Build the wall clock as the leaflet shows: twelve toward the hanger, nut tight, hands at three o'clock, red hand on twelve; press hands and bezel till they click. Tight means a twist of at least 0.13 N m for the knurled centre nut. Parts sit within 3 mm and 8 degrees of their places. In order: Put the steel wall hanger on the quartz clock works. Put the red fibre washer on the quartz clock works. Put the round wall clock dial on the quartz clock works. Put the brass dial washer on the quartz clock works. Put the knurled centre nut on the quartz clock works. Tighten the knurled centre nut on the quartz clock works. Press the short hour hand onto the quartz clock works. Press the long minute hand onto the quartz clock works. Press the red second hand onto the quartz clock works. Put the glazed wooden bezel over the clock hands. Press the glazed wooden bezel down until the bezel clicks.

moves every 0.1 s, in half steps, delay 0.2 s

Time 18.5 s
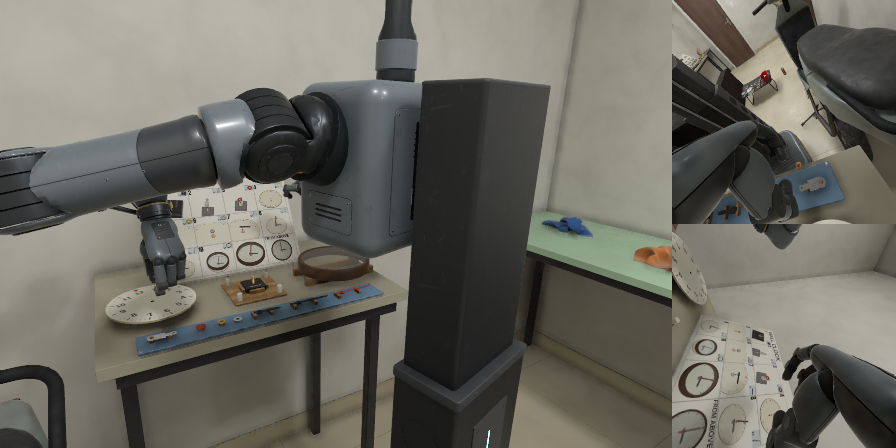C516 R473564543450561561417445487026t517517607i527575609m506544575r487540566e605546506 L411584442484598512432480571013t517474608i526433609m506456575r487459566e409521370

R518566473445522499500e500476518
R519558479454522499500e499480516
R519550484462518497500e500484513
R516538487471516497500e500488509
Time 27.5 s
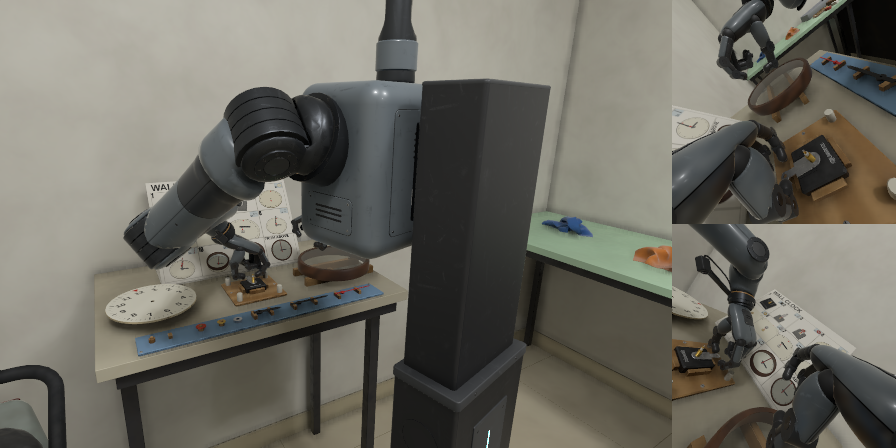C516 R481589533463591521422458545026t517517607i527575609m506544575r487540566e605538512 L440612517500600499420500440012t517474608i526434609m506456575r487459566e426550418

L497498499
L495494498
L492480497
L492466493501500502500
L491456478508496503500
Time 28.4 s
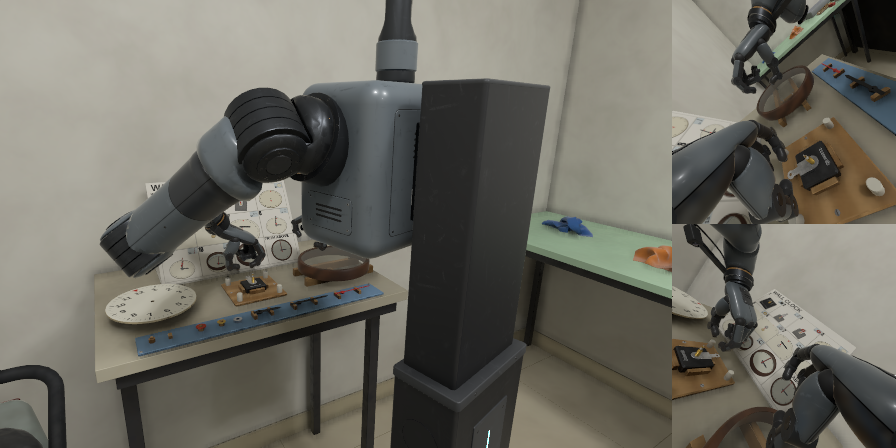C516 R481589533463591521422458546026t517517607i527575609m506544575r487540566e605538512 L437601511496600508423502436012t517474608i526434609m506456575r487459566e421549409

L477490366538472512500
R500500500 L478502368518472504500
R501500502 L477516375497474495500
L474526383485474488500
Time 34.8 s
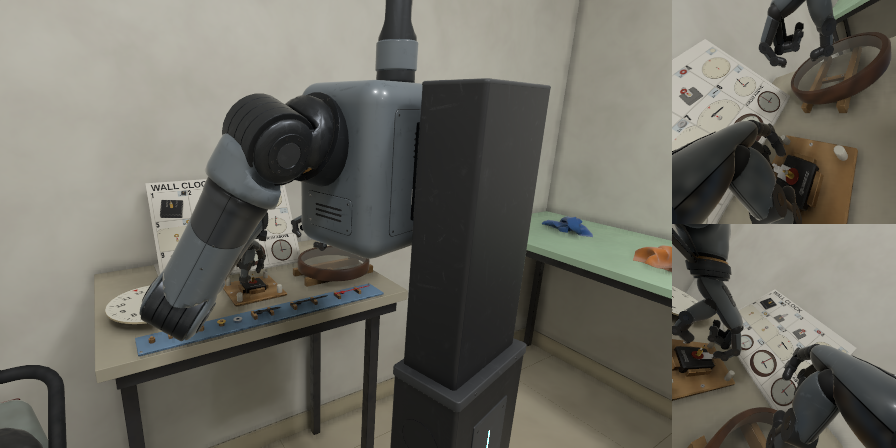C516 R481589533463591521422458545026t517517607i527575609m506544575r487540566e605538512 L444605506500600500487500401025t517483608i527425609m506456575r487460566e440569395

R484502486496506502500 L409476454520484503500
R466504473491512505500 L395478448524482503500e504496424
R440510452487524509500 L390482446524480503500
R415516435481534512500e411612462 L390484446523480502500
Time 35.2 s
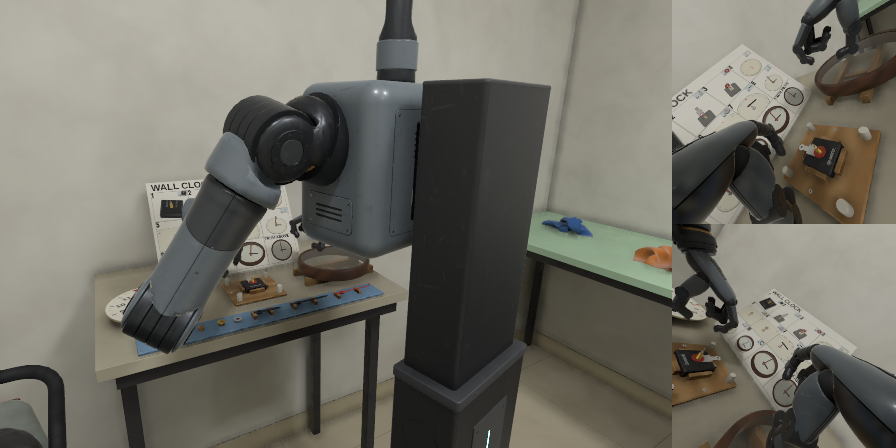C516 R478589531463591521424458549026t517517607i527575609m506544575r487540566e604540512 L428599499498599513496513401026t517483608i527425609m506456575r487460566e439567384

R400518423478538514500e385616446 L390492446517480498500
R396518418478540514500e372604433 L389502449508478494500
R396522418475542508500e360586423 L389514453496478484500
R397526420471540501500e352562421 L390524455488480477500
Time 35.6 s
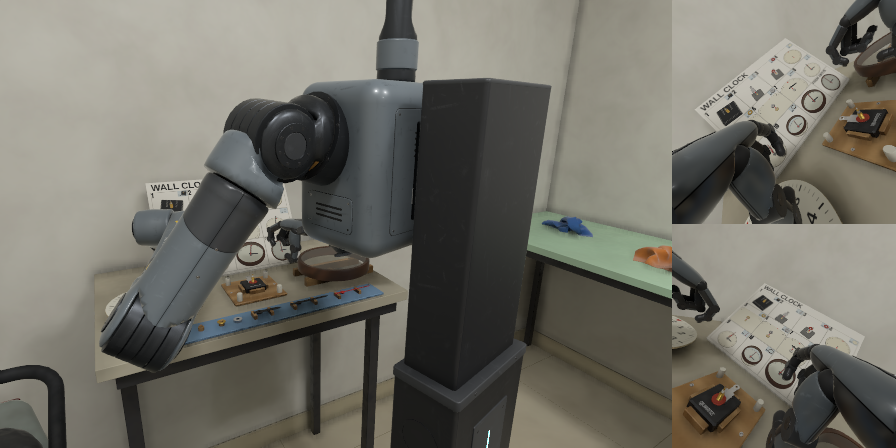C516 R460593517460590517442461571026t517517607i527575609m506544575r487540566e586561504 L404596488495596526511527404026t517483608i527425609m506456575r487460566e439565370

R395532421468540494500e343534430 L387528454484480472500
R395536421465538489500e339502461 L389532453481480472500
R398534424466536486500e344478467 L394530455479482472500
R408532430470534486500e360466459 L403526460481482476500
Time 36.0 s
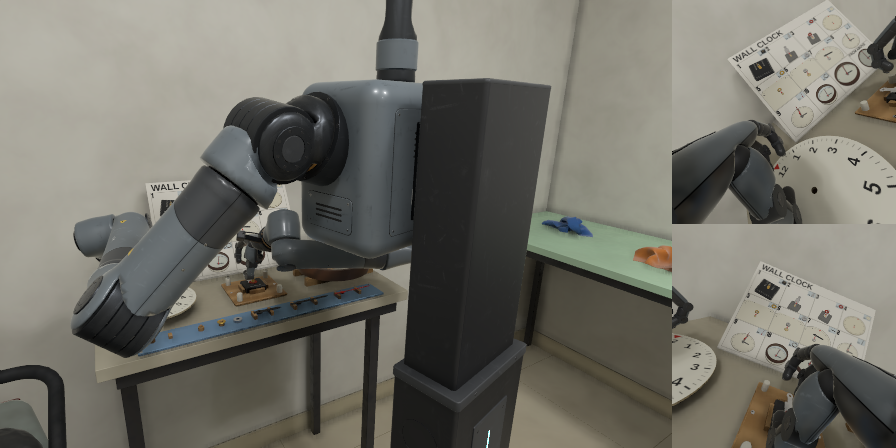C516 R438600500465593509468479592026t517517607i527575609m506544575r487540566e555575488 L381601477509598518529515406026t517483608i527425609m506456575r487460566e432559370

R432524445477526489500e395464470 L429518471486486482500
R458516465483516493500e434470489 L456512480492492488500
R483506484492508497500e468484498 L480504492495496496500
hold
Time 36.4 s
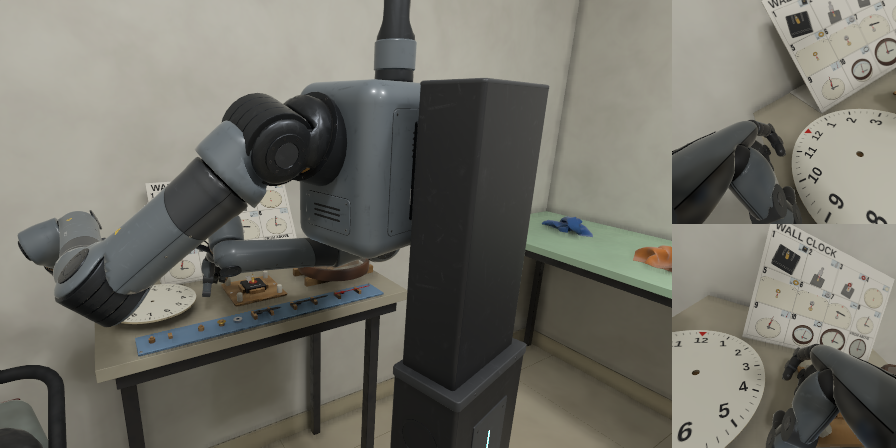C516 R421607486474597497489500599026t517517607i527575609m506544575r487540566e526569481 L363607469524597509541498409026t517483608i527425609m506456575r487460566e423553378

L503498501
R501500502
R498502501 L499502498
R499512503499500498500 L502510499
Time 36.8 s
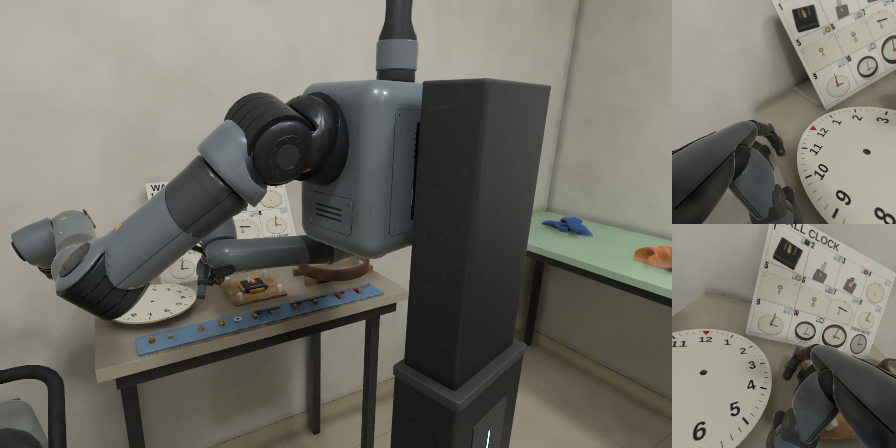C516 R420607485475597495491503600026t517517607i527575609m506544575r487540566e522567480 L362607468525597508542497409026t517483608i527425609m506456575r487460566e422552380

R499522503e498496510 L504520500
R497534504498500501500e495492521 L507532501
R495540503e492490520 L511538503
R488532499e486488512 L515530503
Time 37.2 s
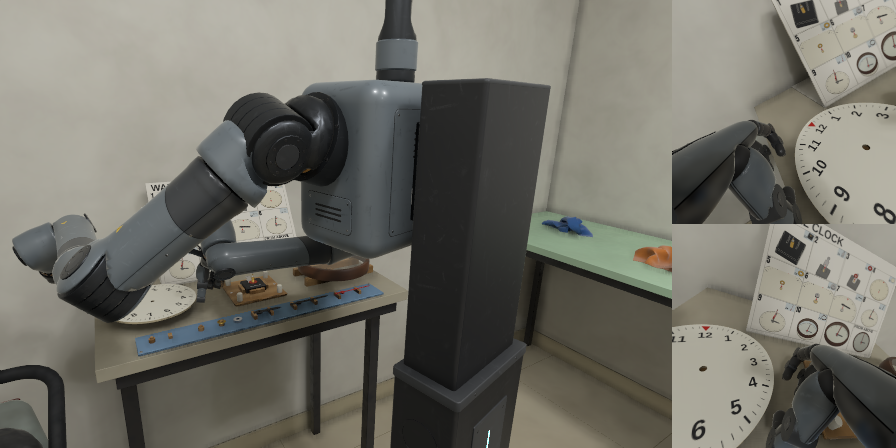C516 R419611485476597495491503600026t517517607i527575609m506544575r487540566e521567481 L362610468525597508542497409026t517483608i527425609m506456575r487460566e423553380

R484518495e480486506 L518516504
R486506494e480486506 L515506503
R489500497e485488505 L513502503
hold
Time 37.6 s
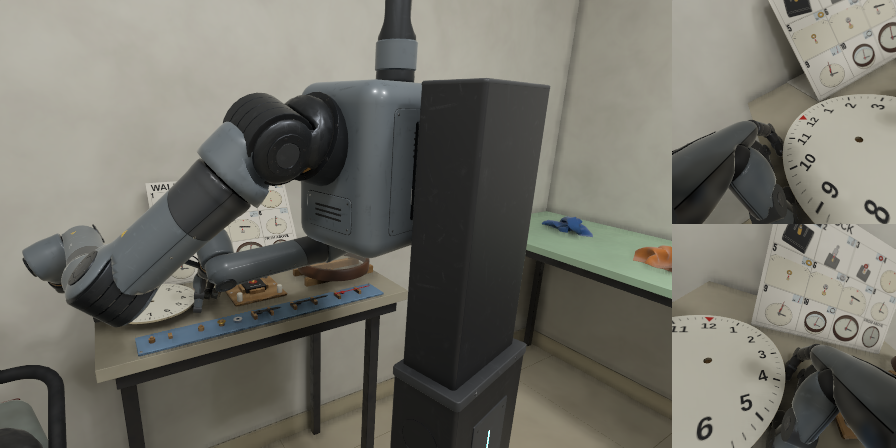C516 R417617485475597494492504600026t517517607i527575609m506544575r487540566e519564484 L365615469525597508542497409026t517483608i527425609m506456575r487460566e424555381

hold
L501500502
hold
hold
R501496502 L500496500
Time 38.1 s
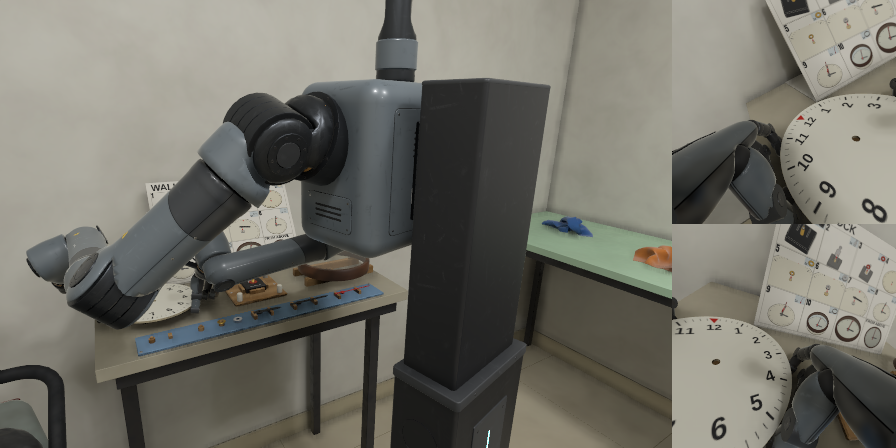C516 R416617484475597494492504600026t517517607i527575609m506544575r487540566e517562484 L366616469525597508542497409026t517483608i527425609m506456575r487460566e425555380

R501492502e496494513 L501492502
R503484501e492488524 L503482501
R506474504500502500500e496484531 L506474504
R520464508500504500500e506488538 L518464513500502500500
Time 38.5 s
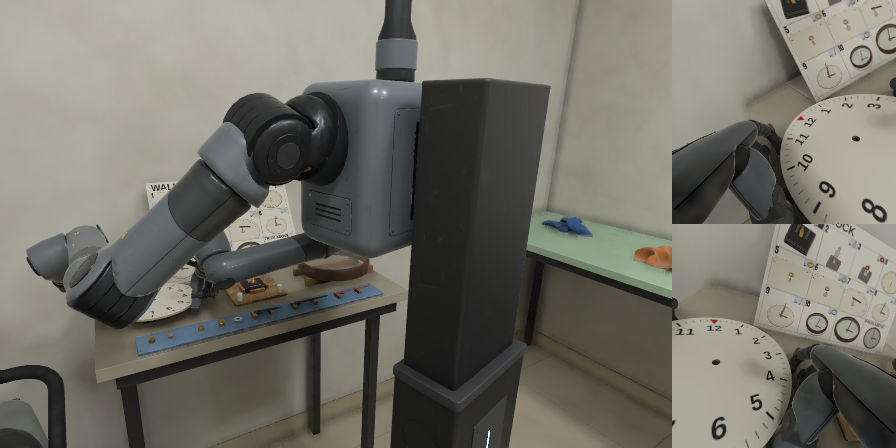C516 R416616485475597494492504600026t517517607i527575609m506544575r487540566e517562486 L367615469525597508542497409026t517483608i527425609m506456575r487460566e425555380

R536460513500506500500e521500537 L534458523500506500500
R555460519500508500500e538512535 L554458535500510500500
R572462526499512498500e551516530 L568464546500512500500
R581468531501514497500e559518528 L577470555500514500500t500501499
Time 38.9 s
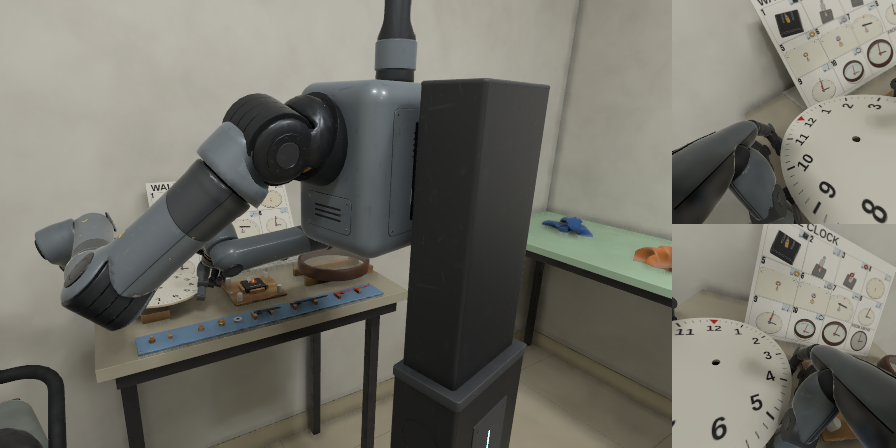C516 R421608487474597495495504600026t517517607i527575609m506544575r487540566e518560493 L371607473525597508539497408026t517483608i527425609m506456575r487460566e425555379

R584478533502514499500e565518525 L581478558500514500500
R587488534500514500500e572524513 L583488557499514498500
R586494532499514498500 L584494558500514500500
R586500532501516497500 L583498557500514500500
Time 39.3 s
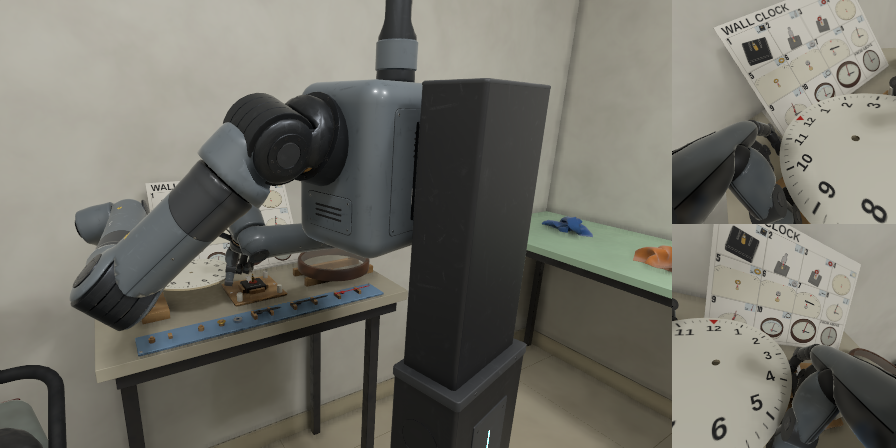C516 R438602493474597498504503600026t517517607i527575609m506544575r487540566e531564500 L388601485525597505530497405026t517483607i527425609m506456575r487460566e426556381

R584504533502516499500 L583502557500514500500
R581510531502514499500 L577508555502514499500
R575514529500512500500e567504508 L573514550502512499500
R564518524499512498500e558500509 L562516542500510500500t500500501
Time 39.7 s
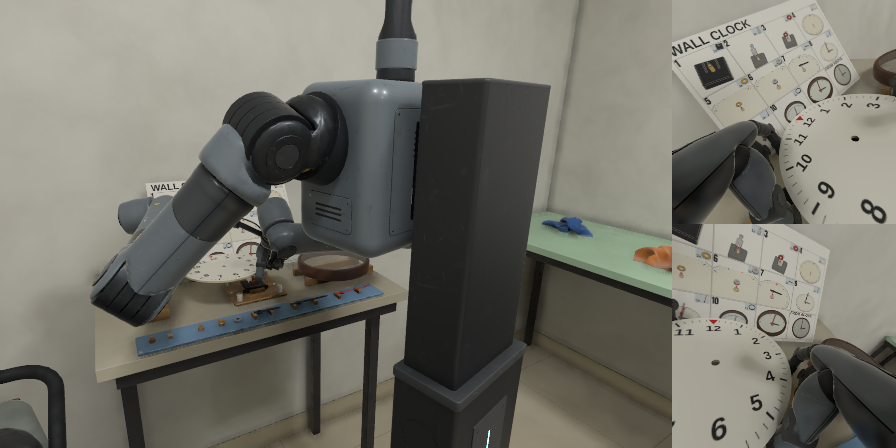C516 R456602500474597501515503599026t517517607i527575609m506544575r487540566e547568502 L405601497525597502520497402026t517483607i527425609m506456575r487460566e428559388

R551518521501510497500 L551518535500508500500
R537514515502506499500 L537514524500506500500
R522510507500504500500 L523508515500504500500
R510504502 L510504506
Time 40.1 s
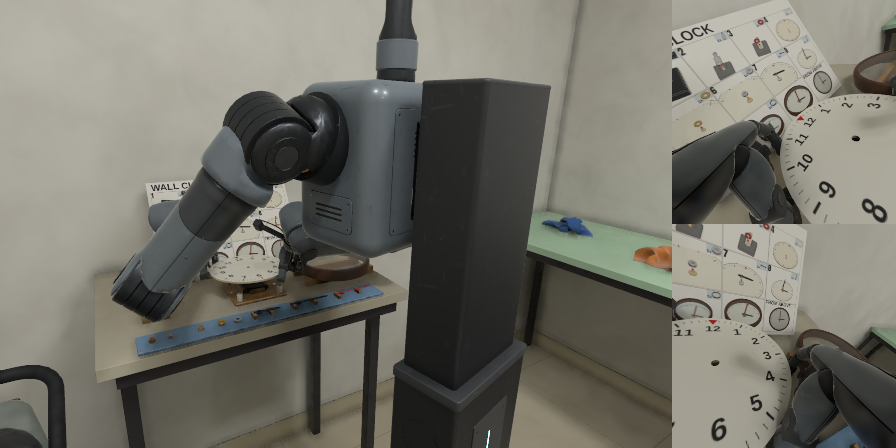C516 R469605505475597503522503597026t517517607i527575609m506544575r487540566e560568503 L418605506526597500513497401026t517483608i527425609m506456575r487460566e430561395

R503502501 L503502501
hold
Lt501499499
hold
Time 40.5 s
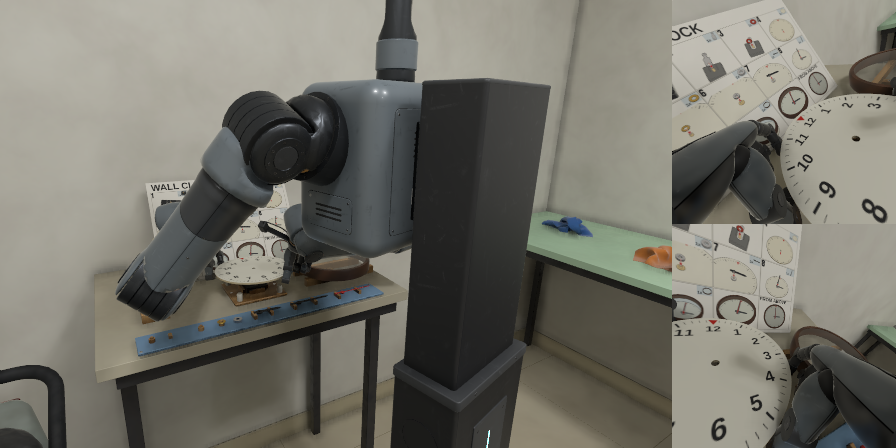C516 R471606506475597503524503597026t517517607i527575609m506544575r487540566e563568503 L420606507526597500511497401026t517483608i527425609m506456575r487460566e431562397

R499500498500502500500 L501500502500502500500
R498504496 L499504503500504500500
R495510496502504499500 L496510502502504499500
R495516496 L496514502502504499500
R496518497 L498518501
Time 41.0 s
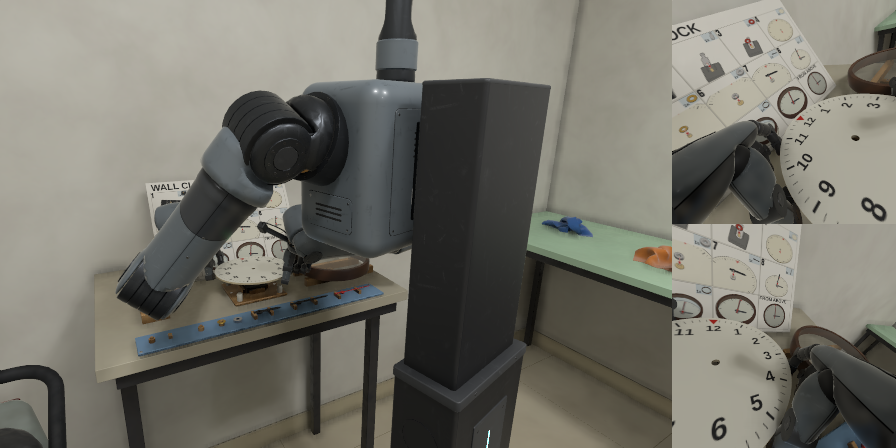C516 R471607506475597504525503597026t517517607i527575609m506544575r487540566e563569502 L420607508526597500510497401025t518482607i527425609m506456575r487460566e431562398

R500522500 L500522500
R502522499 L502524499t500501500
R502522499 L502522499
R500518500 L500518500
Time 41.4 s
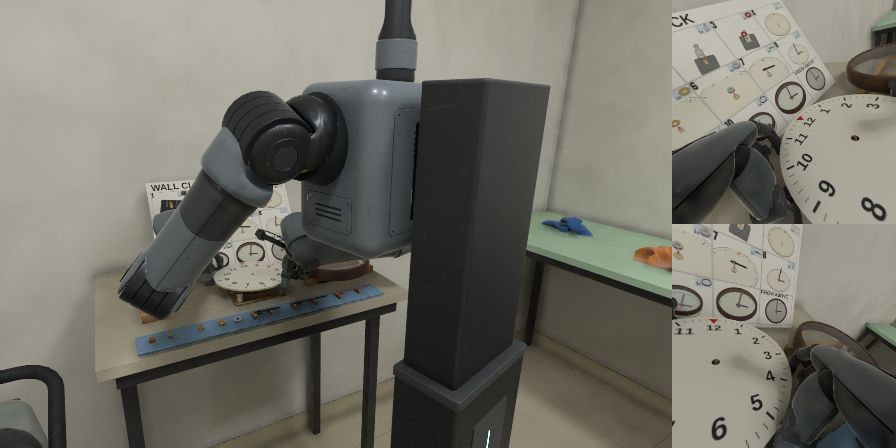C516 R470612505475597504526502597026t517517607i527575609m506544575r487540566e562569501 L419611508526596500508497400025t518482607i527425609m506456575r487460566e432562398

R499512498 L500512500t499500500
L500504500
R500500500
hold
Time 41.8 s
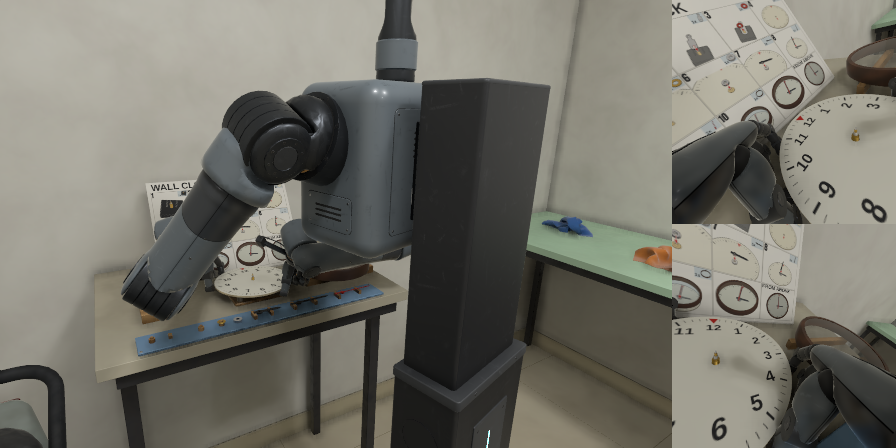C516 R470615505475597504526502597026t517517607i527575609m506544575r487540566e562570500 L420614508526596500508497400026t517483607i527425609m506456575r487460566e432563399

R500500500 L499500498t501500500
Rt500503500i500497500 L497500499t501497500i500503500
R504500498t500508500i499492500 L496500500t500492500i499508500
R508496498t500509500i499493500 L491498500t500496500i500501500
R513486500t501510498i500491497m500500498r500500499e511496508 L487488502t500497500i500502499m500500498r500500499
R516474501t502517494i499484492m500500497r500500497e513492512 L487478500i499503500m500499500r500500501
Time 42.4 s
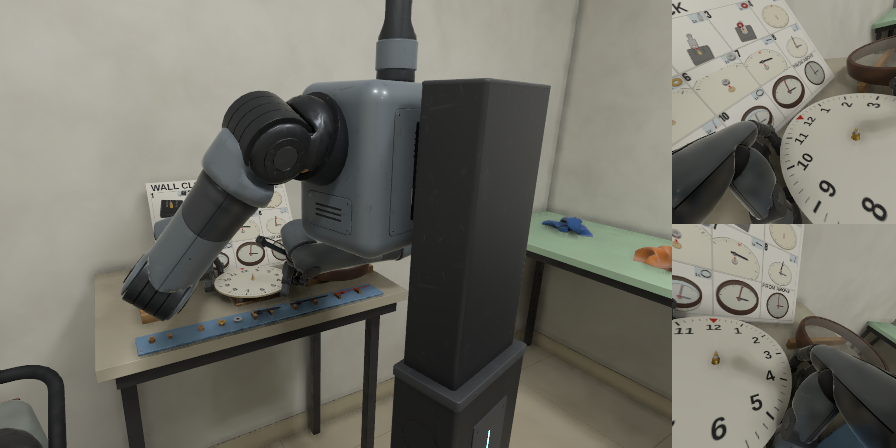C516 R470615505475597504526502597022t517520607i526573609m506544575r487540566e562570500 L419615508526596500508497400022t517481607i526428609m506456575r487460566e432562399

R513456507504492500500t502516494i499485492e515486521 L494462492502500504500t500499500m500500501
R511444517511478499500t500509497i499492497m500500497r500500497 L503448479509500509500t500498500i500504500m500500501r500500501
R515442537521454498500t500506499i499496500m500500497r500500497 L518448451522500520500t500496500i500503500
R517448556532430497500t498489505i501509507m500500503r500500503 L532454421533498530500
